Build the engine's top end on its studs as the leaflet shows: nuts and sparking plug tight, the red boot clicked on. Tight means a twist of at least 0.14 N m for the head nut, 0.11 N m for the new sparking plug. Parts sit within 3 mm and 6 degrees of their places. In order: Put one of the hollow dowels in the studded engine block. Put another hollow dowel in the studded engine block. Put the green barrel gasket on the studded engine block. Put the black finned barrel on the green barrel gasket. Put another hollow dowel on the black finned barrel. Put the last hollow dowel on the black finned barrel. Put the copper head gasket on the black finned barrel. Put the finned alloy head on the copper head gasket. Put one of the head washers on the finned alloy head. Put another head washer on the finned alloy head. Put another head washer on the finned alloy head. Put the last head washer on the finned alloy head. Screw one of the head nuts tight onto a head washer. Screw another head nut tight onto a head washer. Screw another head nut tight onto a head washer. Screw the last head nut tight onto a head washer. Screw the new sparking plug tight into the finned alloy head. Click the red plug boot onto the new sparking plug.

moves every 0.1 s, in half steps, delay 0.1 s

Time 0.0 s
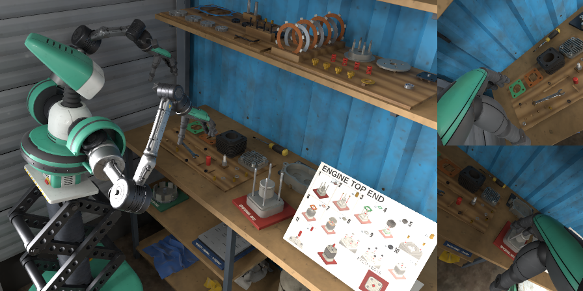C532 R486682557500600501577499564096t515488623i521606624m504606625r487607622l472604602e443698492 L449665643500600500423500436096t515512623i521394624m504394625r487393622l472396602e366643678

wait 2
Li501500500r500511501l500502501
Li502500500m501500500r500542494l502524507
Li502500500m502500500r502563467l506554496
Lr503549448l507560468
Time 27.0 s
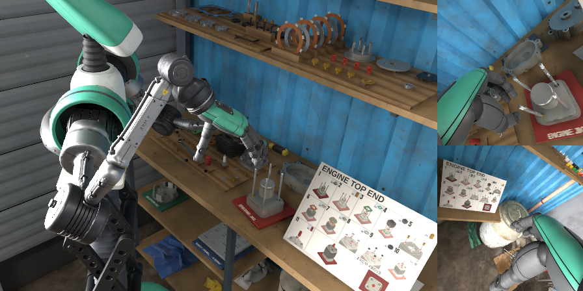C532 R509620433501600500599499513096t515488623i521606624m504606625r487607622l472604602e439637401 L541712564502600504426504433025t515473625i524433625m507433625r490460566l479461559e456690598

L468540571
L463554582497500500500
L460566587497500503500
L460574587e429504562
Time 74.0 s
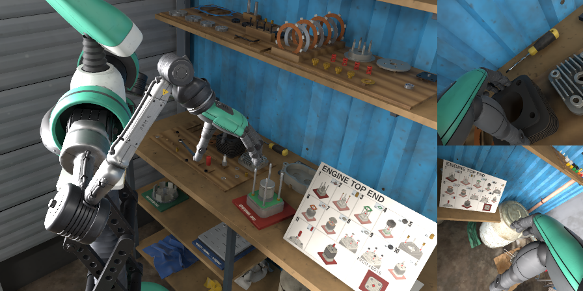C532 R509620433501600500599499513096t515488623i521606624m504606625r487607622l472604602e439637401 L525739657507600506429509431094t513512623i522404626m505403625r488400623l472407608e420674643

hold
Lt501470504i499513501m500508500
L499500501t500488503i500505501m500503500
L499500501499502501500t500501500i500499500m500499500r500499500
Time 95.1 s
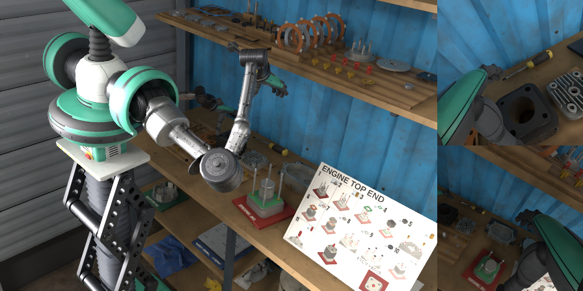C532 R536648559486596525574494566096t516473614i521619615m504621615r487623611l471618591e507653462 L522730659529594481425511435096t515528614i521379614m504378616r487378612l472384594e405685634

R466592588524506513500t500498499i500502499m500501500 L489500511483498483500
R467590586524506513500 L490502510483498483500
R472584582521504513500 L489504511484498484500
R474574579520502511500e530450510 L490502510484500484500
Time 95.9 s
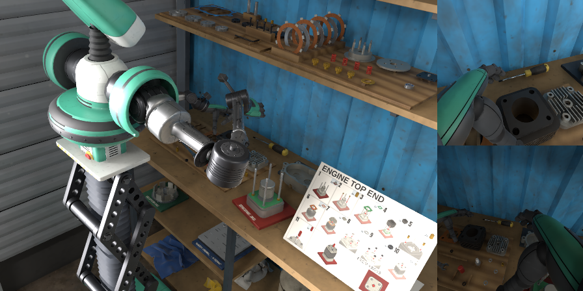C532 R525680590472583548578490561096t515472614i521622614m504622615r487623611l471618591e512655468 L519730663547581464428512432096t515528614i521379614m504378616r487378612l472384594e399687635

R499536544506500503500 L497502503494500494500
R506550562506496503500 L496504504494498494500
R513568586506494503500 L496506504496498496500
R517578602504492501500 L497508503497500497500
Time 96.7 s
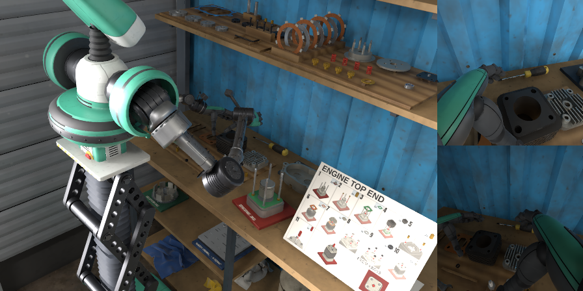C532 R529704622465579551573490567096t515472614i521622614m504622615r487623611l471618591e510681498 L518732664551576461429512431096t515528614i521379614m504378616r487378612l472384594e398687634

R518578598504492501500
R515576586504494501500
R507572572503498500500
R498562552501500499500
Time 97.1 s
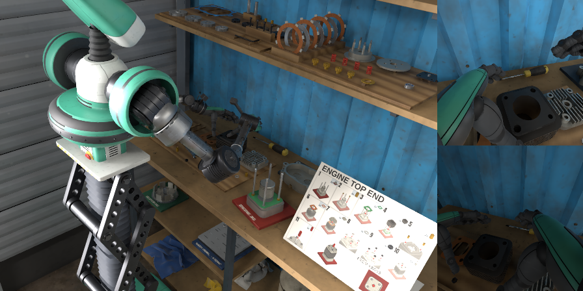C532 R532720642460577550568489572096t515472614i521622614m504622615r487623611l471618591e508684520 L518733664551577461429512431096t515528614i521379614m504378616r487378612l472384594e398687634

R493550533
R493536516501502499500
R496524507
R500512503
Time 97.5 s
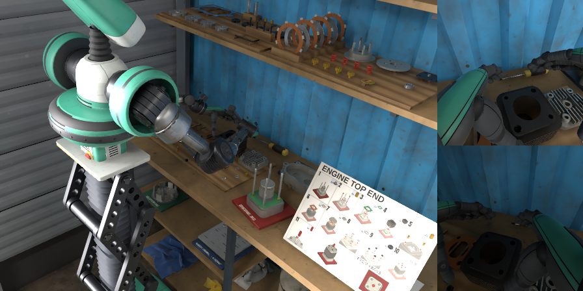C532 R531731651459576550568488573096t515472614i521622614m504622615r487623611l471618591e504685531 L518733664551577461429512431096t515528614i521379614m504378616r487378612l472384594e398687634

hold
R501500499
hold
R500500500t500502501i500499501m500498501r500499501l501499501 Lt500499501i500500501m500501501r500502501l500498499
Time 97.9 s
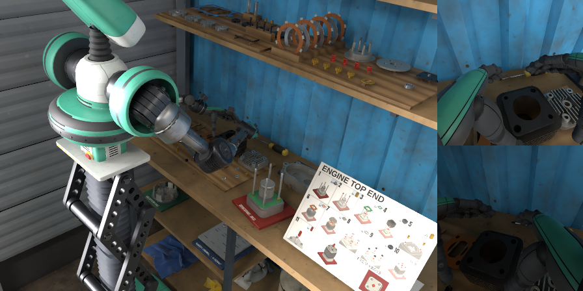C532 R530733651460576551568488572096t515472614i521622614m504622615r487623611l471618591e503685531 L518733664551577461429512431096t515528614i521379614m504378616r487378612l472384594e398687634

R499506501t500503501m500499500r500498502 L501506499t500498501i499500500
R494514506t500501500m500499501r500499501 L503516497t500499501i500501501r500501501
R492524508t500503501i500498501m500499501r500499501 L506528494
R489532511t500499500i500499501 L507536493i500501501
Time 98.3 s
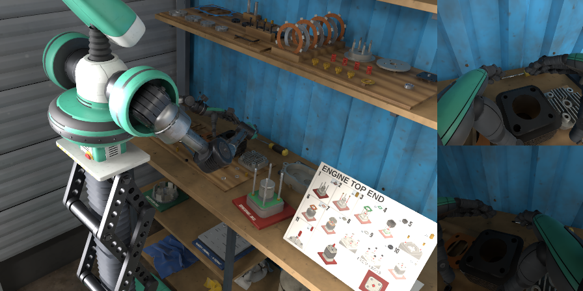C532 R530734652460577550568488572096t516474615i521621615m504621616r487621613l472617592e503685532 L518734663551576461429512431096t515526615i521379615m504379617r487379613l472383592e399687634

R489536508500502500500 L507538493
R492536506 L506536494
R494528503 L503528494
R497518503 L500518497
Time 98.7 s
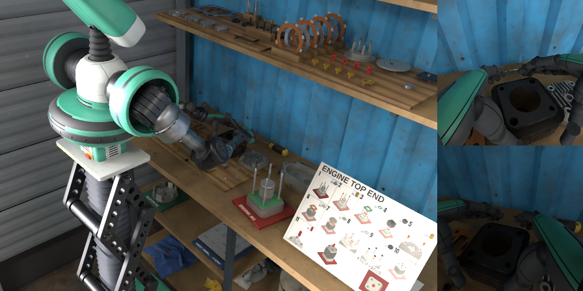C532 R528741653460576551569488572096t515473615i521620616m504620617r487621613l472617592e500686536 L520742662551576461429512431096t515526615i521380615m504379617r487379613l472383592e403687631

L500508500
R500502500
hold
L500500500
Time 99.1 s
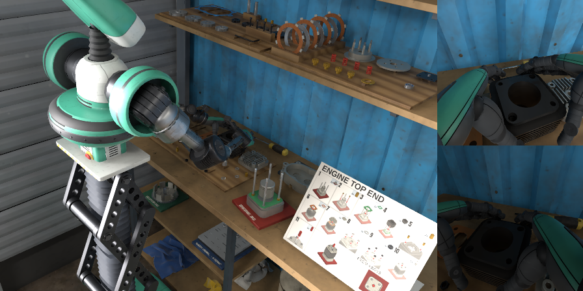C532 R528744654460576551569488572096t515473615i521620616m504620617r487621613l472617592e499686537 L520745662551576461429512431096t515527615i521380615m504379617r487379613l472383592e404687630

hold
R500500500t500502501i500497502m500499501r500497502l500498502 Lt500498501i500503502m500503502r500502501l500501501
Rt500507504i500491505m500493505r500492505l500493506 Lt500493504i500508505m500508505r500508505l500506505
Rt500512507i500487508m500488508r500487508l500488509 Lt500490506i500513508m500513508r500512508l500510508
Ri500488507m500488507r500488506l500489508 Lt500501499i500512507m500513506r500512507l500510508
Rt500503503i500501499m500487504r500488503l500491506 Li500505502m500513503r500512504l500510507
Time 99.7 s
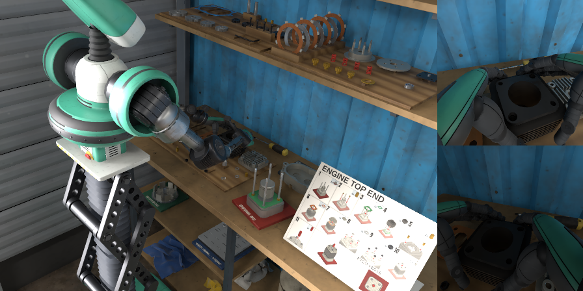C532 R528744654461576551569488571096t515481620i521614620m504612623r488611620l472608600e499686538 L520745662551577461429512431096t514523618i521387621m504389623r487388619l472391599e404688630

Rt500498497i500492503m500499499r500499500l500497502 Lt501502498i500503501m500501500r500509501
Rt500513502i500485505m500496499r500497501 L500504494499500501500t500488505i500510504m501499500r500503500
Rt502528505i499478506m500493500r500494502 Lt500473509i499515505m501502501
Rt501532505i499475506m500489501r500492502 Lt501472508i499517505m500507501r500502501
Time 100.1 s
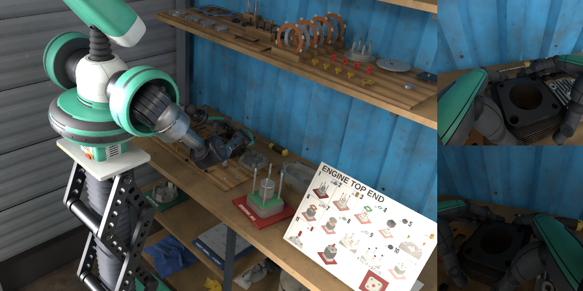C532 R529744654461576551569487571096t515483620i521611622m504609623r487607621l472603603e499686538 L520744662552576461429513430096t514524617i522390622m504393624r487398621l472399604e404687631

Ri499473506m500486502 Lt502481505i498519506m500508501r500507501
Rt500529503i499471507m501485503r501492502l500498501 Li498521506m500510501r501509502
Lt503484503i498522506
Lt503483503i497523506
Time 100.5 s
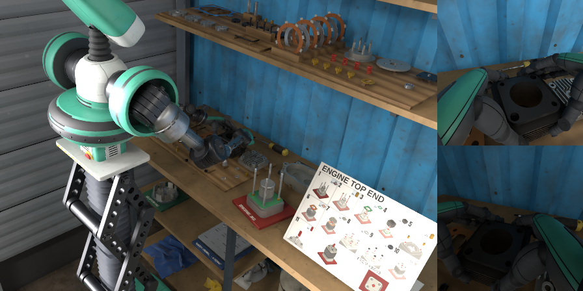C532 R529743654461576551569488571096t516489622i521610622m503608624r487606621l472602604e499686538 L519744662552576461429513431096t513513621i523388622m504393625r487397621l472399604e403688631

hold
Lt503481503i497523506m500511501
Lt503480503i497524506m500512501r501509502
R496502499 L504500496t503479504
R497498500t499528503i499470507r501493502 L504496496
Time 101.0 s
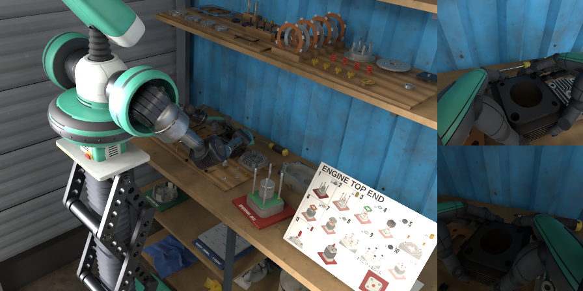C532 R528743654461576551569487571096t516490622i521611622m504608624r487606622l472599605e499686537 L519744662552576461429513431096t514513621i522389622m504393625r487397622l472399604e403688631

R497494500 L503492497t503477504i497526506m500512501
R499488501 L503488497
R499484501 L501484499
R499480501 L501478499
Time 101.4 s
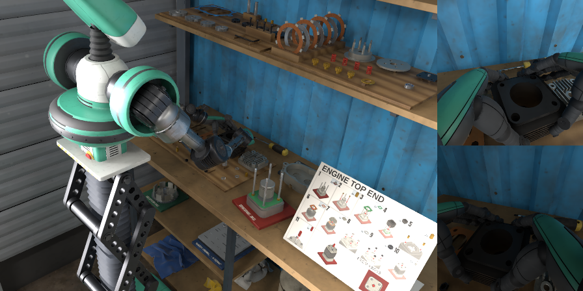C532 R529742654460576551569488572096t514489622i522610622m503609625r487607622l472599605e499686537 L520744662552576461429513431096t514514621i521390622m503394625r486398622l472399604e403688631

R497478500 L501474499t500475504i499525506m502512501
R497478500i496479505m502481502r503491502 L501474496
R497478503 L501476496
Lt499475504i500522505r503507501
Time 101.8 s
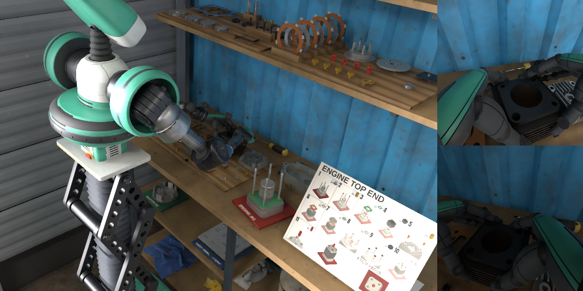C532 R528740654460576551569488572096t515490623i522605624m502611625r485607622l472599605e500686535 L519741663551577461429512430096t515514621i520392623m503394625r486399623l472399604e402688632

hold
Lt498475504m502512501
Lt498474504i499519503m502520501
R497488503504498496500 L500490494504502496500t497467503r503508501l500505502
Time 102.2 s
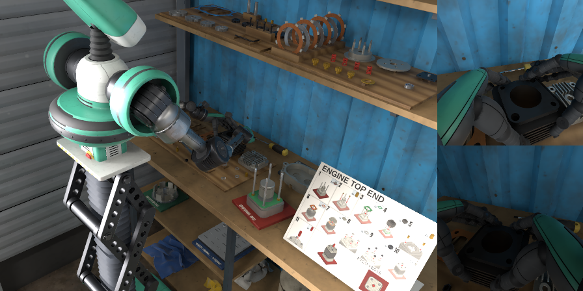C532 R528740654460577551569489571096t515491623i522604625m502611625r485607622l472599605e500686535 L519741663551576461430511430096t514514621i521400626m503394625r486399623l472399604e401688632

R496492501508498492500t499526502i497481504r505490502 L499494493506502492500
R494494500509500489500 L497498492509502489500
R493498499509500489500 L497502492509502489500
R494500500 L500504494506502492500m503521500
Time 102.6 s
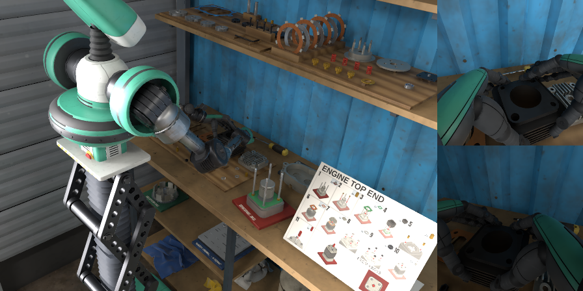C532 R528741653465576555568481570096t515490623i522604625m502611625r486607622l472599605e499688533 L519742662556575465431519431096t514514621i521400626m503394625r486399623l472404606e400689630

R497502503503498497500t498526502m504479502 L501506496
R499502504
Rt497522503i497484504m503484502r503491502 L504504496t497473503i498514502m502517501r503508501l501501501
Rt499509502i498494502m501493501r501496501l500501500 Lt498489502i499506501m501508501r501503501l500499500
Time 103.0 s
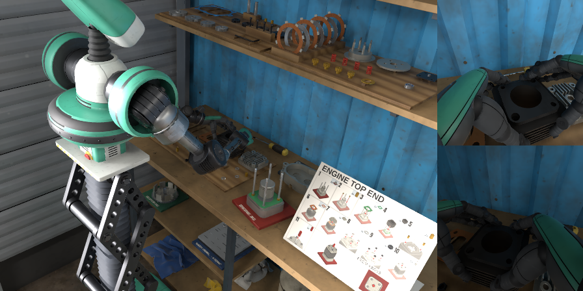C532 R528741653467576556568478570096t515490623i522604625m503611625r486607622l472599605e499688533 L518742662558574465431521431096t514514622i522400626m503394625r487399622l472404606e400690630

Rt500501500i500501500m499500500r500501500 Lt500501499i500500501m499500500r499500500
Rt501500500i500501499m500501499r500501499 Lt500502499i500500501m500500499r500499500
Rt501499500i500502499m500502499r500502499l500501499 Lt500502498i500499500m500499499r500499500l500498499
R501498504i500503499m500502498r500502499l500502499 Lt501502499i499499500m500498499r501498500l500497499
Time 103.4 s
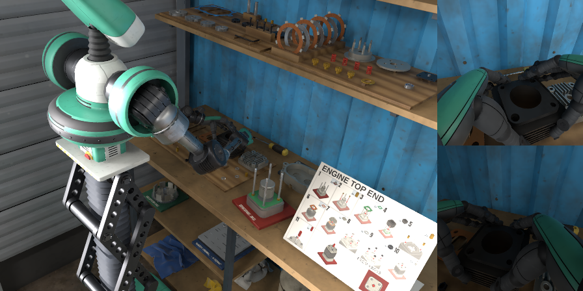C532 R528742653466576556568478570096t514487622i522605625m502612624r485608621l472600605e499688533 L519742662558574465431522431096t513517620i522397625m503392624r486397622l472403606e400690630

Rt501498499i500506497m500504497r500505498l500503498 L503502500t501503498i499496499m500495498r500495499l500495498
Rt501492496i499513493m501507495r501508495l500511493 Lt501509495i499483490m501490494r501488493l500492495
Rt501487492i499515491m501510492r502509494l500515489 Lt506514490i499479485m501489492r501484491l500489493
Rt501487492i500513491m501508493r501511491 Lt500509494i499485489l500490493
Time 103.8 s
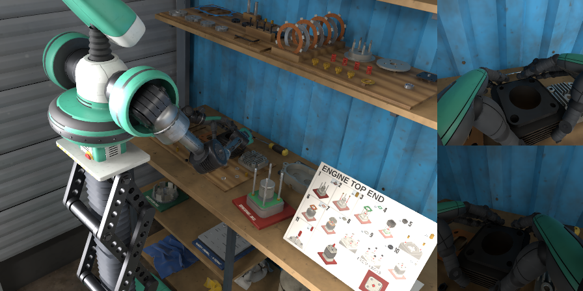C532 R528742654466576555567479571096t515477618i521613621m503620618r486617616l472611597e499688534 L519743662557574465430521431096t516528615i521383617m504382618r487385616l473396602e400690630

Rt497495496i500508494m501503497r501507495l500506495 Lt499501498i500495497r500494496l499488491
Rt499500499i500503496m501499500r500502498l500503497 Lt497498501i500501502r500498498
Ri500501498m500498501 Lt499498501
Rm500498501r500499501 Lt501498501l500496496
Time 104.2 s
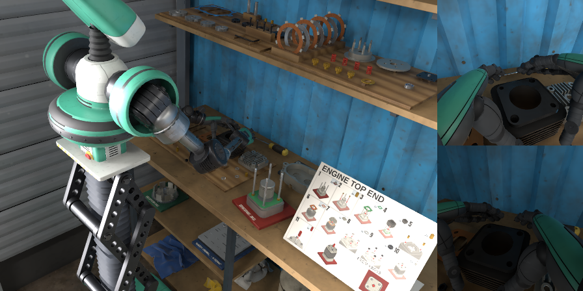C532 R528741653466576555567479571096t514472614i521621615m504623615r487623611l472617592e499688534 L519742662557574465430521431096t514529613i521378614m504379616r487378612l472387596e400690630

Ll499496496
hold
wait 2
R501502499499498504500e510492501 L499502501496500501500
R504504496499496510500e513488507 L497504503490500501500
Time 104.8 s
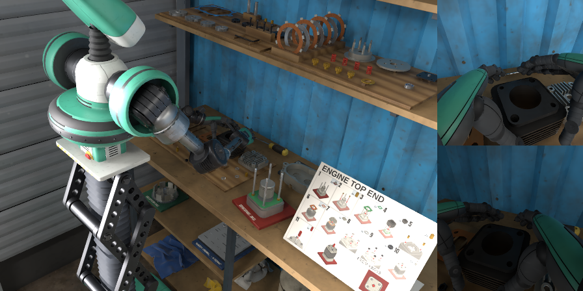C532 R528742653465576555567479571096t515473614i521621614m504621616r487622612l472617592e499688534 L519743662557574465430521431096t515528613i521379615m504379615r487378612l472385594e400690630

R511508494500494517500 L494506506484502501500
R511508494500492523500 L494506506480502503500t499501499
R507510496500494520500 L496510504483500503500t500501500
R500512500500496511500 L499510501490500501500
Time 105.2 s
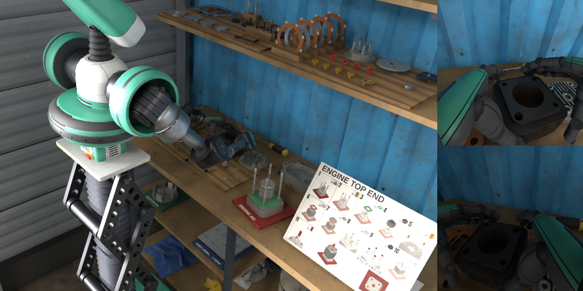C532 R529743652454571553566488574096t515473614i521621614m504621616r487622612l472617592e500685537 L518744662556570456430512430096t515528613i521379615m504379615r487378612l472385594e402688630

R496510501500498506500 L500510497
R496506501 L501506496t500499500
R497504500 L500504497
hold
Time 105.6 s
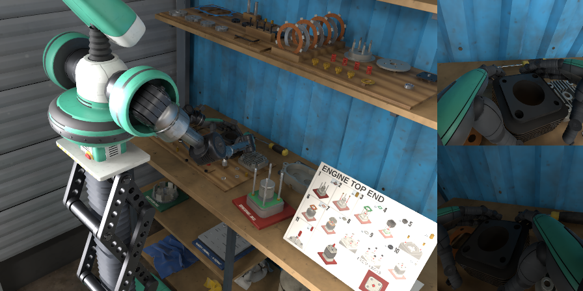C532 R529745653450569552566491575096t515473614i521621614m504621616r487622612l472617592e498685541 L518746662555569454429509430096t515527614i521379615m504379615r487378612l472385594e404688630

L500500500
hold
Rt501503502i500498502m500497502r500497502l500497503 Lt501497502i500504503m500502502r500503502l500503502
Rt501508506i500493506m500492506r500491506l500491507 Lt501492505i500510506m500508505r500508506l500508506
Rt500512507i500488508m500488508r500488508l500488509 Lt501489507i500513508m500511508r500512508l500511508
Ri500486508m500488507r500488507l500490507 Li500513507m500511507r500512507l499508506
